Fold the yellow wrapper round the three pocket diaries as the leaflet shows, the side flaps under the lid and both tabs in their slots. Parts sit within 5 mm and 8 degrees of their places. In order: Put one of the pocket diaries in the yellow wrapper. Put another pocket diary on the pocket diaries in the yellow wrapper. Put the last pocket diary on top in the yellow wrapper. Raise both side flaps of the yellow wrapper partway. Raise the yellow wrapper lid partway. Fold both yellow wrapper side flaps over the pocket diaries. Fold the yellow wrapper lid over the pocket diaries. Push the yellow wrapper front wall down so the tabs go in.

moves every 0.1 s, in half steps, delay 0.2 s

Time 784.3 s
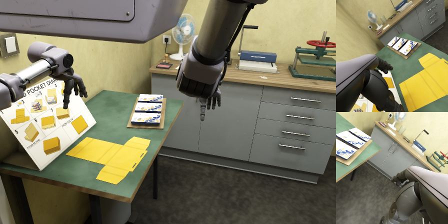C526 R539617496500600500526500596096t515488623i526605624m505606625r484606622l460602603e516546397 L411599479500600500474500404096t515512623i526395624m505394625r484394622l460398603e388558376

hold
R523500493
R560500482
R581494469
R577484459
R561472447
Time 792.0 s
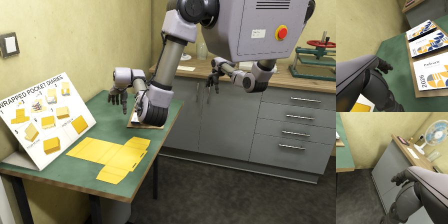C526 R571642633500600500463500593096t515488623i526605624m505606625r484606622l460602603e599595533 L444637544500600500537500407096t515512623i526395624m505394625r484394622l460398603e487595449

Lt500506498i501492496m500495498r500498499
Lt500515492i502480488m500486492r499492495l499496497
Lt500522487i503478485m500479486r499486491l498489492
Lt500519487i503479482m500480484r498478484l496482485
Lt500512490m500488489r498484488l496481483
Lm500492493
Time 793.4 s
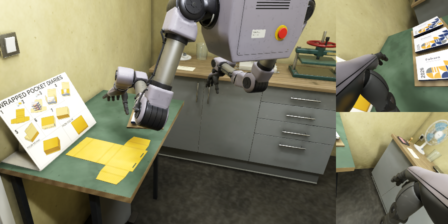C526 R571642633500600500463500593096t515488623i526605624m505606625r484606622l460602603e599595533 L444633532500600500551500414096t515538607i529368604m505366606r481367601l455375581e486592437

L505512404500468500500
L505518404500468500500
L505524406498468500500
L506530410498468498500
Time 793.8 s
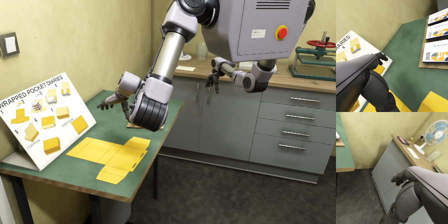C526 R571642633500600500463500593096t515488623i526605624m505606625r484606622l460602603e599595533 L446634510500600501571501429096t515538607i529368604m505366606r481367601l455375581e485580416

L506540414500468498500
L505550419500468500500
L504562427500468500500
L504572439500468500500
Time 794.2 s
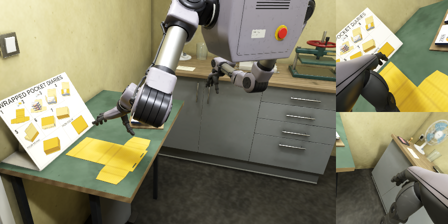C526 R571642633500600500463500593096t515488623i526605624m505606625r484606622l460602603e599595533 L447642491500600500586500449096t515538607i529368604m505366606r481367601l455375581e488569403

L504562457500474500500
L503532479
hold
L498500500498500500500
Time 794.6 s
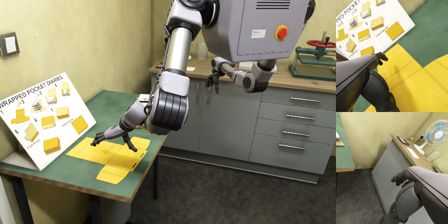C526 R571642633500600500463500593096t515488623i526605624m505606625r484606622l460602603e599595533 L448655479500600501595500468096t515538607i529368604m505366606r481367601l455375581e499571402

hold
hold
L500502500
L500506500
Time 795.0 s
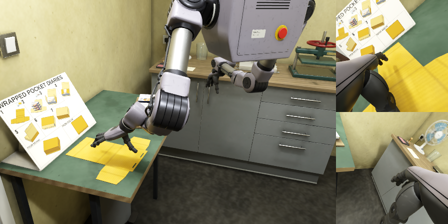C526 R571642633500600500463500593096t515488623i526605624m505606625r484606622l460602603e599595533 L448655479500600500595500468096t515538607i529368604m505366606r481367601l455375581e499572403

L500510500
L500510500
L498510500
L500512500
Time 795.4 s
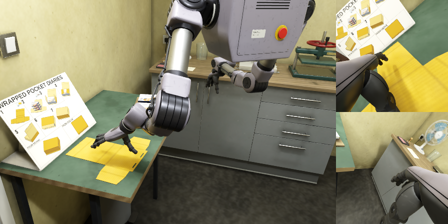C526 R571642633500600500463500593096t515488623i526605624m505606625r484606622l460602603e599595533 L448657479500600500595500468096t515538607i529368604m505366606r481367601l455375581e500573403

L500512500
L500512500
L500512500
L500510500
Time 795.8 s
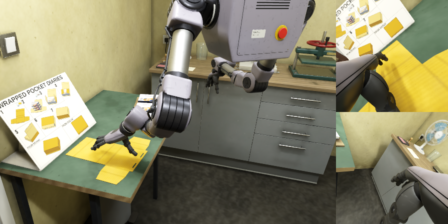C526 R571642633500600500463500593096t515488623i526605624m505606625r484606622l460602603e599595533 L448659479500600500595500468096t515538607i529368604m505366606r481367601l455375581e501574404

L500510500
L500512500
L500512500
L500510500
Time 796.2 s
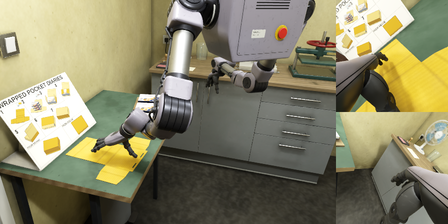C526 R571642633500600500463500593096t515488623i526605624m505606625r484606622l460602603e599595533 L448662479500600500595500468096t515538607i529368604m505366606r481367601l455375581e502575405

L500510500
L500512500
L500512500
L500510500
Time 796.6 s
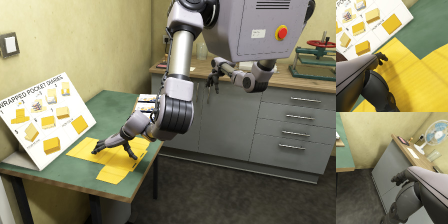C526 R571642633500600500463500593096t515488623i526605624m505606625r484606622l460602603e599595533 L448664479500600500595500468096t515538607i529368604m505366606r481367601l455375581e503577407

L500510500
L500512500
L500512500
L500500500m500501500
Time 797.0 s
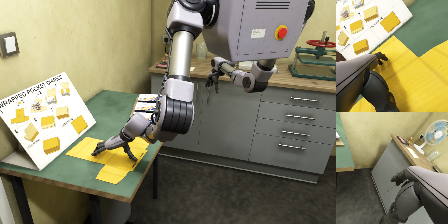C526 R571642633500600500463500593096t515488623i526605624m505606625r484606622l460602603e599595533 L448667479500600500595500468096t515538607i529368604m505366606r481367601l455375581e504578408

Lt501500500
hold
hold
hold
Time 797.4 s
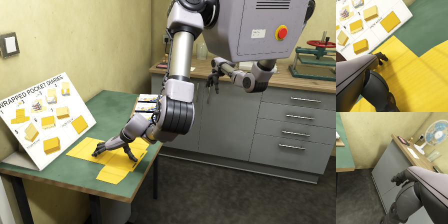C526 R571642633500600500463500593096t515488623i526605624m505606625r484606622l460602603e599595533 L448667479501600500595499468096t515538606i529368604m505367605r481367601l455375581e504578408

hold
L500486498
L502470502500502502500i500501502m500502502r500502502l500502503
L507452521500516502500t500497502i499505505m500505505r501505505l501505506
L516442546500530500500t500493505i499508508m500508508r501508508l502507509
L521444564500536500500t499492508i499510509m500510509r501510509l502508509
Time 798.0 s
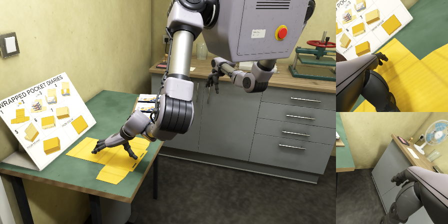C526 R571642633500600500463500593096t515488623i526605624m505606625r484606622l460602603e599595533 L448661481500600500593500463096t516537607i529369606m505369607r481369603l455377584e502576406

L524458569500536500500t499488509i499511509m500511509r501511509l502509509
L528468575500536500500t500492506i499506505m500506504r501506504l501504504
L529474581502536500500i499506504m500506504r501506504l501504504
L527478581502536498500t500499501i500504503m500504503r500504503l501503503
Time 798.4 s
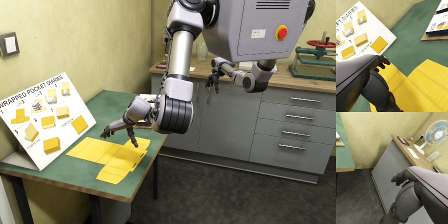C526 R571642633500600500463500593096t515488623i526605624m505606625r484606622l460602603e599595533 L453652494499600500581500442096t515527615i528380616m505379617r482380613l458386594e503577407

L527482581500538498500
L527486583500538500500i500502501
L530490585500538500500t500499500
L529492583500536500500t500498500
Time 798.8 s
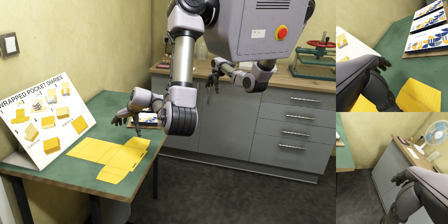C526 R571642633500600500463500593096t515488623i526605624m505606625r484606622l460602603e599595533 L459647512500600500562500421096t515524618i527385619m505384620r483384617l458389597e507586417

L529494583500536500500t500496502i500503501m500502500
L527498581500536500500t500484506i499509503m500506501
L527502581500536500500t500499500i500499500m500500499
L527504581502536500500m500498499
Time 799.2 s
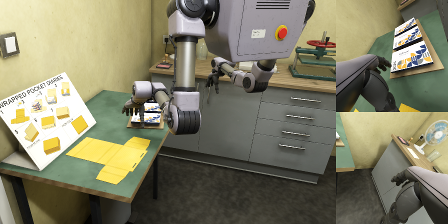C526 R571642633500600500463500593096t515488623i526605624m505606625r484606622l460602603e599595533 L466646530499600500537500407096t515521619i527387620m505385620r483384617l458390597e512595434

L529508583502538500500
L527514581500538500500
L524516573500534500500
L514510544500520500500
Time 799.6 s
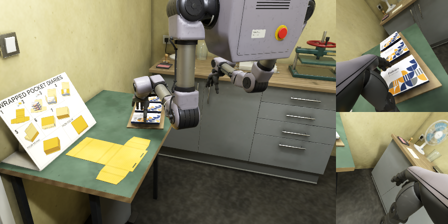C526 R571642633500600500463500593096t515488623i526605624m505606625r484606622l460602603e599595533 L472648551499600500506500400096t515521618i527385620m505385620r483384617l458390597e513600458

L506504513
hold
hold
L494524503i500501500m500500501r500501500l500501500
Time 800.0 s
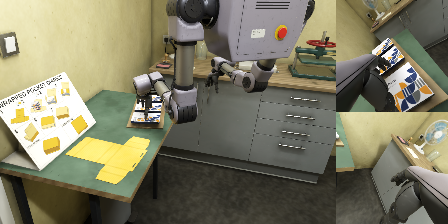C526 R571642633500600500463500593096t515488623i526605624m505606625r484606622l460602603e599595533 L474649557499600500497500400096t515521618i527385620m505385620r483384617l458390597e513601464

L491546505
L493542505
L496528503
L500514500
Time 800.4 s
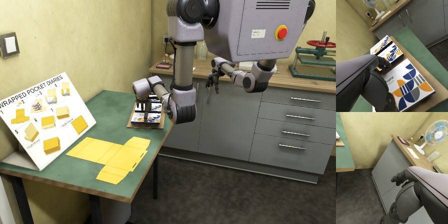C526 R571642633500600500463500593096t515488623i526605624m505606625r484606622l460602603e599595533 L473656557499600500497500400096t515521618i527386620m505385620r483385617l459391598e512601464

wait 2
Lt500498501i500501501m500502501r500501501l500501501
Lt500495502i500502501r500502501l500501502
Lt500498501i500501501r500501501l500501501
Lt500496502i500504502m500504502r500504502l501504503
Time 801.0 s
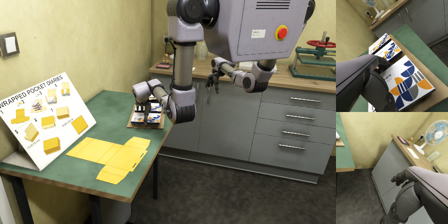C526 R571642633500600500463500593096t515488623i526605624m505606625r484606622l460602603e599595533 L473658557499600500497500400096t515521618i527386620m505385621r483386617l459391598e512601465

Lt500494504i499507504m500507504r501506504l501506504
Lt500491504i499509504m500510503r501509504l502508505
Lt500490504i500500499m500511502r501511502l502508505
Lt500503498m500494497r500499500l500499500
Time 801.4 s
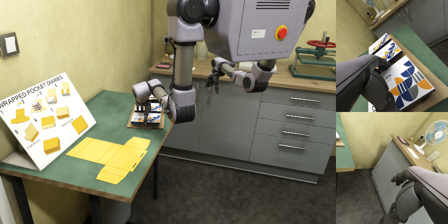C526 R571642633500600500463500593096t515488623i526605624m505606625r484606622l460602603e599595533 L473658557499600500497500400096t515516621i526389622m505390623r483390619l459394601e512601465

Lt500496500i500500499m500493497
Lt500489501i500505501m500496498
Lt500484503i499511504m500506502r500503501l500501500
Ll501502501
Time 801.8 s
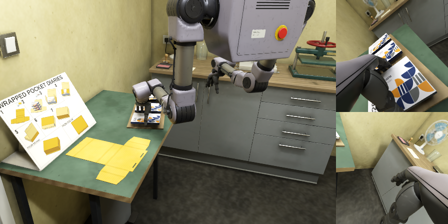C526 R571642633500600500463500593096t515488623i526605624m505606625r484606622l460602603e599595533 L473658557499600500497500400096t515513622i526391622m505389622r484392621l460398603e512601465

Lr500504501
Lm500502500
hold
L500498500m500502500
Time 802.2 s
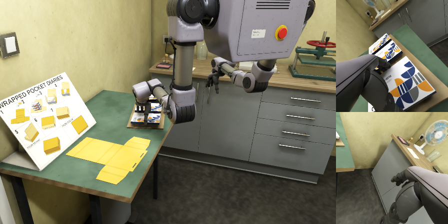C526 R571642633500600500463500593096t515488623i526605624m505606625r484606622l460602603e599595533 L473658558499600500497500400096t515510623i526393623m505393624r484393621l461402605e512601465

L500486500t501488503
L499470494500496500500
L494462471500484500500
L488462441500470500500
L484470424500464500500
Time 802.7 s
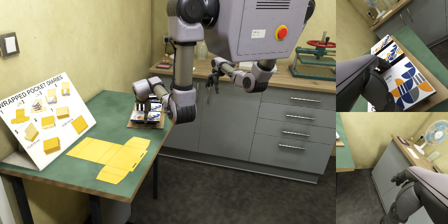C526 R571642633500600500463500593096t515488623i526605624m505606625r484606622l460602603e599595533 L473654556499600501500501400096t515510623i526393623m505393624r484393621l461402605e512601464

L483480422500464500500
L483488422500464500500
L483492420500464500500
L483496418500464500500
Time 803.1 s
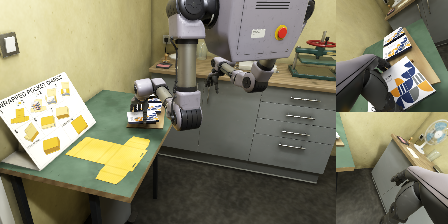C526 R571642633500600500463500593096t515488623i526605624m505606625r484606622l460602603e599595533 L470648540499600501526501404096t515510623i526393623m505393624r484393621l461402605e515599449

L483498418500464500500
L485502421500464500500
L483504420500462500500
L483506418500462500500
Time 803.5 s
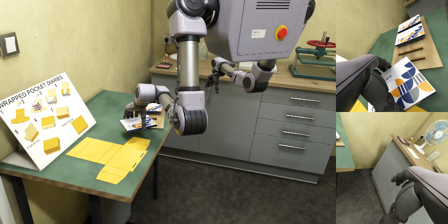C526 R571642633500600500463500593096t515488623i526605624m505606625r484606622l460602603e599595533 L466647520500600501555501416096t515510623i526393623m505393624r484393621l461402605e517592428

L483508418498464500500
L485512419498464500500
L483516420500462500500
L483522422500464500500
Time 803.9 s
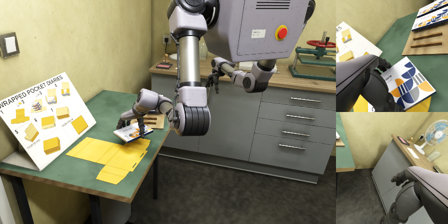C526 R571642633500600500463500593096t515488623i526605624m505606625r484606622l460602603e599595533 L462649504500600500574500432096t515511623i526393623m505393624r484393621l461401605e516585417

L484526424500464500500
L486534427500462500500
L487540435500464502500
L493526463500480502500
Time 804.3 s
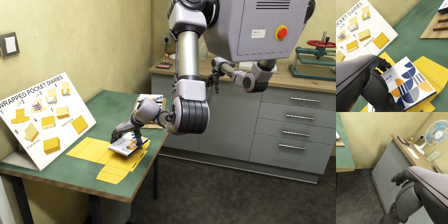C526 R571642633500600500463500593096t515488623i526605624m505606625r484606622l460602603e599595533 L459654487500600501590500456096t515511623i526393623m505393624r484393621l461401605e513577407

L498508488498494500500
hold
hold
L498508502
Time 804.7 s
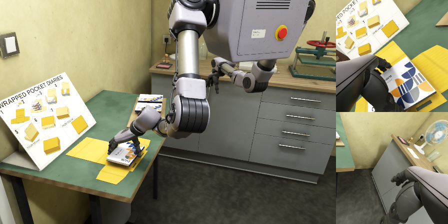C526 R571642633500600500463500593096t515488623i526605624m505606625r484606622l460602603e599595533 L458659480499600500595501468096t515511623i526393623m505393624r484393621l461401605e513575405

L496518503500498500500
L498518502
L500514502t500490502i500506502m500501501r500502501l500499500
Lt500497501i500502501m500501500r500501500
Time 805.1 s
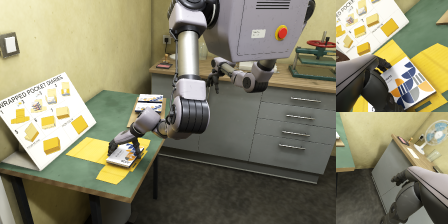C526 R571642633500600500463500593096t515488623i526605624m505606625r484606622l460602603e599595533 L457661480499600500595501468096t515511623i526393623m505393624r484393621l461401605e513577406

Lt500501500i500500499m500500499r500500499
Li500500499m500499499r500499499
Lt501500500i500499499l500499500
Lt501500500i500498499m500498499r500498499
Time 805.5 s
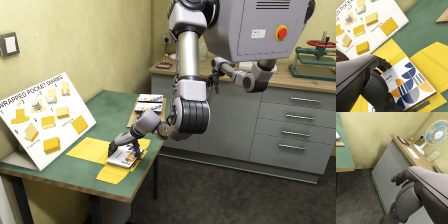C526 R571642633500600500463500593096t515488623i526605624m505606625r484606622l460602603e599595533 L457662480499600500595501468096t515513623i526393623m505393623r484393621l461400604e514578407

Lt500502499i500496498m500496498r500496498l500498499
Lt500506498i501493496m500492496r499493496l499493496
Lt500510495i501491495m500491495r499493496
Lt500507496i501494497m500494497r500496498l499496497
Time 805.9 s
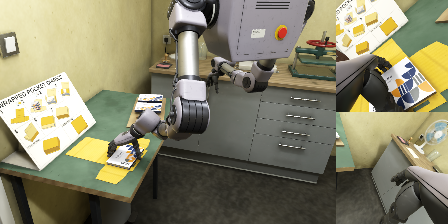C526 R571642633500600500463500593096t515488623i526605624m505606625r484606622l460602603e599595533 L457662480499600500595501468096t516515622i527389620m505388621r483389619l460398603e514578407

Lm500498499r500499500l499496497
Li500501501m500501501l499496497
Lm500502502
Lt500499500i500503502m500502502
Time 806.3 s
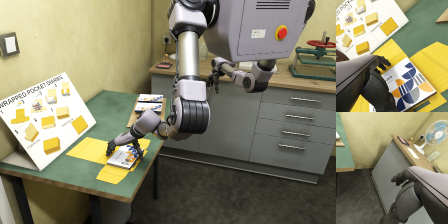C526 R571642633500600500463500593096t515488623i526605624m505606625r484606622l460602603e599595533 L457662480499600500595501468096t516521618i527382617m505382618r483385617l459392599e514578407

hold
Lm500501501
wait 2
L500486500
L501470506500502500500t499501500r500500499
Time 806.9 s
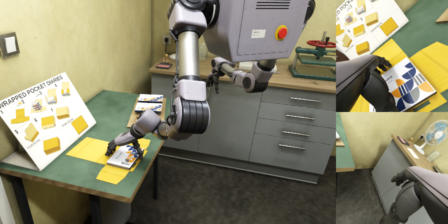C526 R571642633500600500463500593096t515488623i526605624m505606625r484606622l460602603e599595533 L457662480499600500595501468096t516520618i527386619m505385621r483385617l459390598e514578407

L505458538500514500500
L510454573500528500500
L515460593500532500500
L517470597500534500500
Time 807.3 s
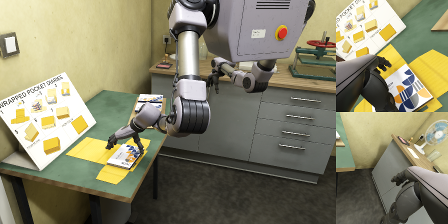C526 R571642633500600500463500593096t515488623i526605624m505606625r484606622l460602603e599595533 L458655486499600500592501461096t515521618i527386619m505385621r483385616l459390598e514577407

L518478601500534500500
L516482601500532500500
L516484601500532500500
L516488601500534500500
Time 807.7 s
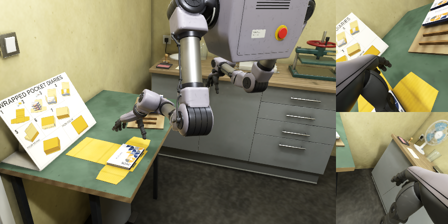C526 R571642633500600500463500593096t515488623i526605624m505606625r484606622l460602603e599595533 L462649508499600500580501439096t515521618i527386619m505385621r483385616l459390598e519587419

L516492601500534500500
L516492601500532500500
L516494603500534500500
L516496603500534500500
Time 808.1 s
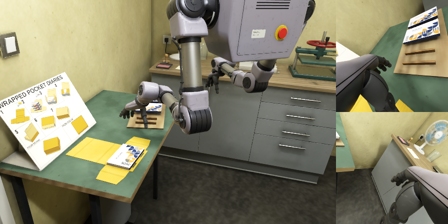C526 R571642633500600500463500593096t515488623i526605624m505606625r484606622l460602603e599595533 L465647530499600500562500421096t515521618i527386619m505385621r483385616l459390598e521595438

L516498603502534500500
L518498601502532498500
L515500599500532500500
L516502601500532500500
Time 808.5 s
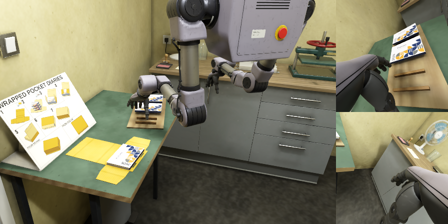C526 R571642633500600500463500593096t515488623i526605624m505606625r484606622l460602603e599595533 L469646553499600500539501408096t515521618i527386619m505385621r483385616l459390598e520600459

L516504601500532500500
L516506603500534500500
L516510601502532500500
L515514595502530500500
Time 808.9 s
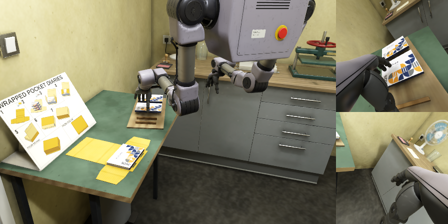C526 R571642633500600500463500593096t515488623i526605624m505606625r484606622l460602603e599595533 L472647575499600500515500401096t515521618i527386619m505385621r483385616l459390598e516599480

L510510557502518500500
hold
L501502496500500500500
hold
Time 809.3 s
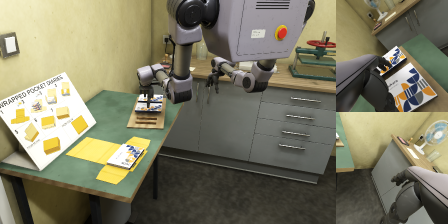C526 R571642633500600500463500593096t515488623i526605624m505606625r484606622l460602603e599595533 L475649592499600500497500400096t515521618i527386619m505385621r483385616l459390598e511595497

hold
L496524503r500500501
L496548503
L498544500
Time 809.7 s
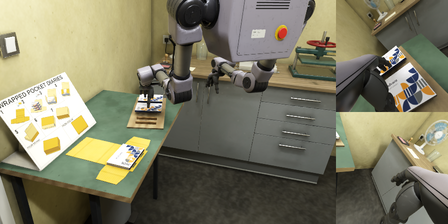C526 R571642633500600500463500593096t515488623i526605624m505606625r484606622l460602603e599595533 L475650591499600500497500400096t515521618i527386619m505385621r483385616l459390598e511595497

L500526500
L500512500
hold
hold
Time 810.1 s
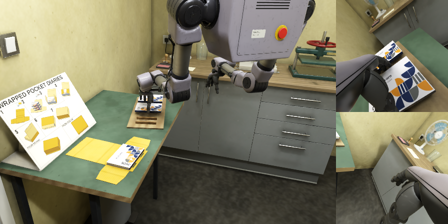C526 R571642633500600500463500593096t515488623i526605624m505606625r484606622l460602603e599595533 L474658591499600500498500400096t515521618i527386619m505385621r483385617l459390598e509594498

Lt500498501i500502501m500502501r500502501l500502501
Lt500496501m500502500
Lt500492503i500504502m500503501r501506503l501505504
Lt500498502i500502502m500503502r500504502l500502502
Lt500496503i499504503m500506504r501506503l501504503
Lt500495503i499507504m500508504r501507502l501506504
Lt500491503i499509503m500510502r501509502l501506504
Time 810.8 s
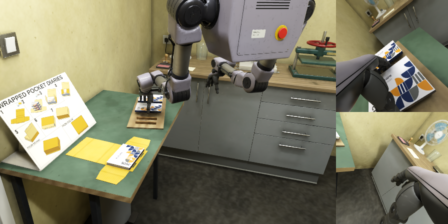C526 R571642633500600500463500593096t515488623i526605624m505606625r484606622l460602603e599595533 L474658591499600500498500400096t515516621i527389621m505388622r483390619l459394600e509594498

Lt500497501i500503501m500500499r500505501
L500502498t500491502i500504501m500499499
Lt500483504i500505502m500499500r500503501
Lt500481504i500508503m500503501
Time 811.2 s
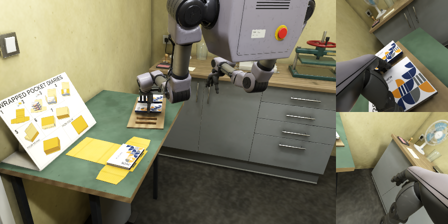C526 R571642633500600500463500593096t515488623i526605624m505606625r484606622l460602603e599595533 L474658591499600500498500400096t515514622i526394624m505395625r484396621l461401605e509594498

Lt500481504i499512504m500507502
Lt500479504i499514504l500502501
hold
hold
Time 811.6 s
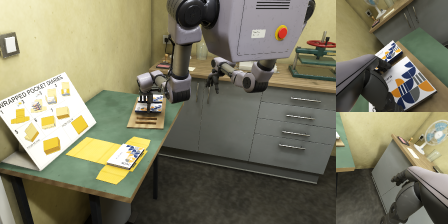C526 R571642633500600500463500593096t515488623i526605624m505606625r484606622l460602603e599595533 L474658591499600501498501400096t515512623i526393624m505395625r484395621l461402605e509595498

L500488500i499512503
L499472492500498500500
L493460461500486500500
L487462423500474500500
L486470401500468500500
